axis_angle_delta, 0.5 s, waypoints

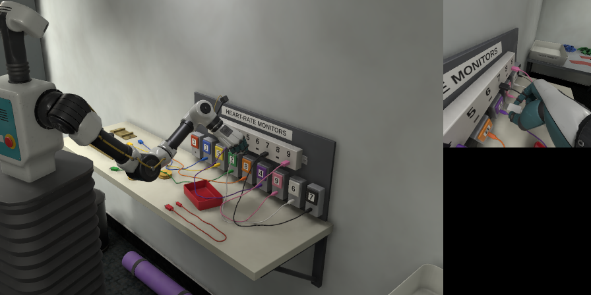R 572 -475 1073, 51 -14 -85, -26 -96 0, 6, tips 17 32 124, 15 61 125, 7 46 62, -10 43 56, -22 42 51. Base. Camera -916 -1264 1829, 79 47 -41, 51 -86 1

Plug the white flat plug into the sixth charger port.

position: 1.0 -1.0 -0.8; rotation: 0.00 -0.31 -0.95 1.7; gripper: 0.0; thumb: 0.0 1.4 -0.4; index: 0.2 -1.4 -0.5; middle: 0.0 0.0 0.0; ring: 0.0 0.0 0.0; little: 0.1 -0.1 0.0
base: 0.0 0.0 0.0
